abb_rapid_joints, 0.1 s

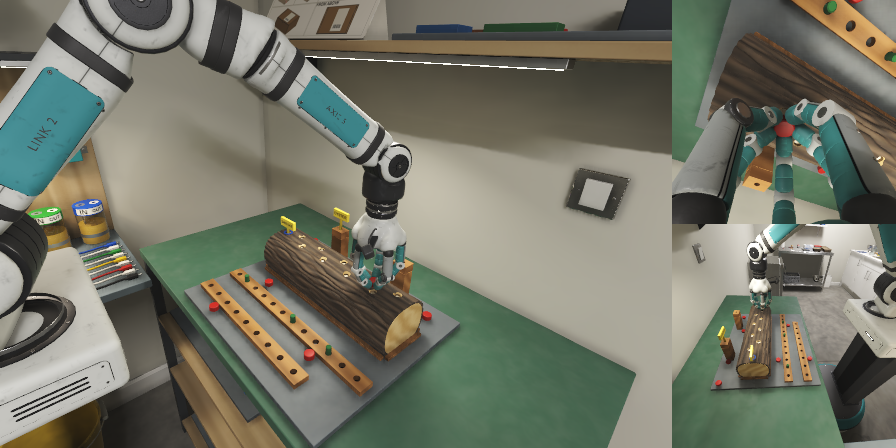R joints 15 32 94 0 54 -81, 611 -151 146, 0 0 -100, 41 91 0, 16, tips 0 -16 145, 16 -6 146, 10 13 146, -9 13 146, -15 -4 146. Torso joints 720. Base. Camera 132 -538 561, 62 66 -43, 74 -67 4
MoveAbsJ [15.4,31.9,94.3,-0.2,53.6,-81.3], vmax, fine, tool0;
g_MoveTo 15.9;
Set_thumb [0.0,-16.3,145.4];
Set_index [15.6,-5.6,145.8];
Set_middle [9.7,13.0,145.8];
Set_ring [-8.9,12.5,146.2];
Set_little [-14.8,-4.4,145.8];
Set_torso [719.8];
Set_base [0.0,0.0,0.0];

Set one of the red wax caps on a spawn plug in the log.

MoveAbsJ [15.4,32.8,94.6,-0.2,52.4,-81.6], vmax, fine, tool0;
g_MoveTo 2.0;
Set_thumb [0.0,-15.8,144.9];
Set_index [14.6,-5.1,145.3];
Set_middle [8.7,12.5,145.3];
Set_ring [-8.4,11.5,145.7];
Set_little [-13.8,-4.4,145.3];
